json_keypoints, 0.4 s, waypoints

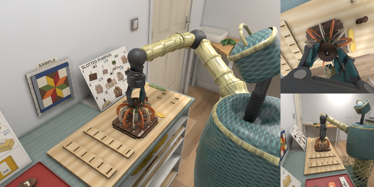R 571 -12 180, 1 1 -100, -57 -82 -1, 55. Camera 37 721 803, 48 -69 -54, -82 -58 2
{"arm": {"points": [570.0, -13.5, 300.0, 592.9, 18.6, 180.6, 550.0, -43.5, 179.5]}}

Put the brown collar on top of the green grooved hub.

{"arm": {"points": [570.2, -13.9, 296.8, 590.3, 14.2, 177.3, 553.0, -39.9, 176.4]}}
